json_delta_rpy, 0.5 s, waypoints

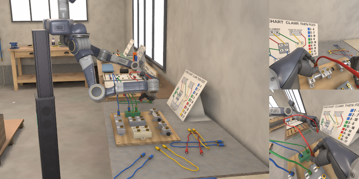R 440 -259 1026, -38 67 -64, 87 50 0, 2, tips 14 35 124, 16 59 126, 7 45 63, -11 44 55, -22 42 51. L 580 -143 1034, -23 -69 -68, -95 31 1, 3, tips 15 -34 125, 16 -59 126, 6 -46 62, -11 -43 55, -22 -42 50. Base. Camera -211 -1888 1524, 34 91 -25, 94 -35 -1

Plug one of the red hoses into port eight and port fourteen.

{"right": {"position": {"x": -0.4, "y": -3.4, "z": -55.7}, "rotation": {"roll": 0.5, "pitch": 0.3, "yaw": 0.0}, "grip": 0.00, "thumb": {"thumb_x": 2.0, "thumb_y": 17.0, "thumb_z": -6.0}, "index": {"index_x": 2.7, "index_y": -17.9, "index_z": -6.9}, "middle": {"middle_x": 0.0, "middle_y": 0.0, "middle_z": 0.2}, "ring": {"ring_x": 0.5, "ring_y": -0.4, "ring_z": 0.2}, "little": {"little_x": 0.5, "little_y": 0.0, "little_z": 0.3}}, "left": {"position": {"x": -0.4, "y": 0.1, "z": 0.0}, "grip": 0.00, "thumb": {"thumb_x": 1.0, "thumb_y": -18.0, "thumb_z": -6.0}, "index": {"index_x": 3.0, "index_y": 16.4, "index_z": -6.2}, "middle": {"middle_x": 0.0, "middle_y": -0.1, "middle_z": 0.0}, "ring": {"ring_x": -0.2, "ring_y": -0.3, "ring_z": -0.2}, "little": {"little_x": 0.5, "little_y": 0.2, "little_z": 0.5}}, "base": {"forward": -0.1, "left": 0.1, "turn_left": 0.0}}
